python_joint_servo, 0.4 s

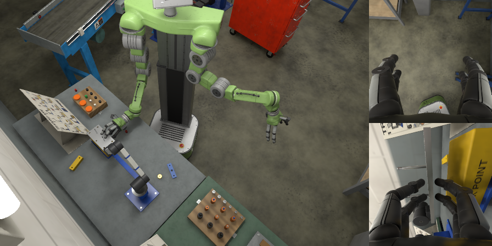R joints -8 -16 -8 108 79 40 85, 520 -280 116, 89 -45 -8, -6 7 -100, 18, tips 18 -18 145, 18 16 146, -18 17 146, -18 -16 145. L joints 70 -8 81 48 36 -111 120, 269 719 261, 17 47 -87, 91 -42 -5, 126, tips 18 74 147, 18 -74 147, -18 -74 147, -18 74 147. Torso joints 749. Base. Camera 1089 336 1505, -50 -10 -86, -27 96 4
right.servo_j([-0.135, -0.281, -0.132, 1.879, 1.385, 0.699, 1.488])
right.gripper.move(0.018)
right.move_thumb(0.018, -0.018, 0.145)
right.move_index(0.018, 0.016, 0.146)
right.move_middle(-0.018, 0.017, 0.146)
right.move_ring(-0.018, -0.016, 0.145)
left.servo_j([1.222, -0.142, 1.418, 0.833, 0.622, -1.931, 2.101])
left.gripper.move(0.126)
left.move_thumb(0.018, 0.074, 0.147)
left.move_index(0.018, -0.074, 0.147)
left.move_middle(-0.018, -0.074, 0.147)
left.move_ring(-0.018, 0.074, 0.147)
torso.move(0.749)
base.move(0.000, 0.000, 0.000)

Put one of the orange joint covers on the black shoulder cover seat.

right.servo_j([-0.244, -0.367, -0.132, 1.949, 1.342, 0.826, 1.478])
right.gripper.move(0.053)
right.move_thumb(0.018, -0.034, 0.146)
right.move_index(0.018, 0.034, 0.147)
right.move_middle(-0.018, 0.034, 0.146)
right.move_ring(-0.018, -0.035, 0.146)
